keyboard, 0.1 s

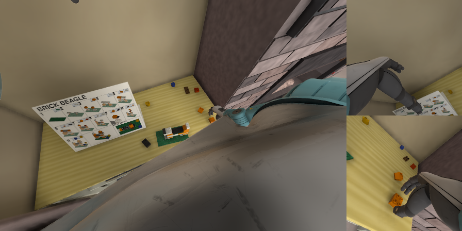R 254 656 329, 0 100 0, -29 0 96, 46, tips 15 16 125, 24 77 125, 6 77 125. L -235 93 374, 0 100 0, 53 0 -85, 96, tips 15 12 123, 21 -106 124, 4 -106 125. Base. Camera 1416, 0 88 47, 100 0 0

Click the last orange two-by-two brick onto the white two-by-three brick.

R> f5 x8 index 0 -1 0 middle 0 -1 0
